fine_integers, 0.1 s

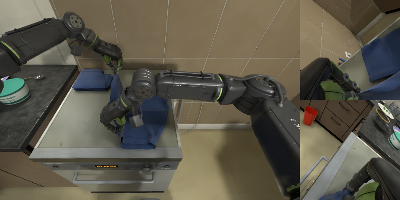R 361 120 108, 0 -1 -100, -4 100 -1, 0, tips 14 36 125, 19 51 126, 7 50 127, -10 43 56, -22 42 51. L 620 154 189, 17 0 -98, -14 99 -2, 0, tips 16 -40 126, 25 -49 125, 8 -49 126, -10 -43 56, -22 -41 51. Base. Head 0 46. Camera 105 1 529, 69 0 -72, 0 -100 0
36096,11971,10773,665,-31378,137,0,1367,3632,12547,1944,5074,12561,698,4972,12711,-999,4297,5592,-2171,4155,5071,61955,15385,18886,-2048,29613,-181,0,1621,-4042,12601,2549,-4939,12547,794,-4854,12636,-1022,-4302,5606,-2196,-4148,5078,0,0,0,-3,8014

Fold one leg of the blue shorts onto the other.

36105,10456,11069,666,-31353,177,30,1823,6453,11453,1945,3655,11953,505,3593,11885,-1012,4323,5580,-2101,4095,5123,62108,12482,19458,-2172,29528,-191,0,1760,-6666,11585,2049,-3796,12058,469,-3714,12005,-1072,-4245,5575,-2134,-4103,5143,-2,-1,-2,-4,8016
